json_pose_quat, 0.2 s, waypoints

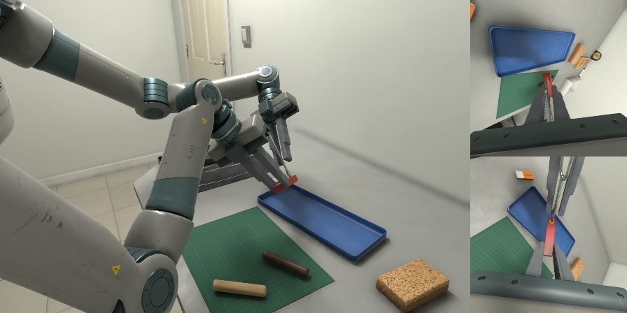R 599 33 130, 60 -10 -79, 63 -55 55, 21. L 650 108 150, -21 -77 -60, 57 -60 57, 16. Camera 320 -512 476, 29 86 -41, 94 -34 -6
{"right": {"position": [0.599, 0.033, 0.130], "rotation": [0.194, 0.841, 0.433, 0.260], "gripper": 0.021}, "left": {"position": [0.650, 0.108, 0.150], "rotation": [0.387, 0.865, 0.229, -0.221], "gripper": 0.016}}

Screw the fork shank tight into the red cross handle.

{"right": {"rotation": [0.194, 0.841, 0.432, 0.260], "gripper": 0.000}, "left": {"position": [0.647, 0.109, 0.148], "rotation": [0.442, 0.700, 0.486, -0.282]}}
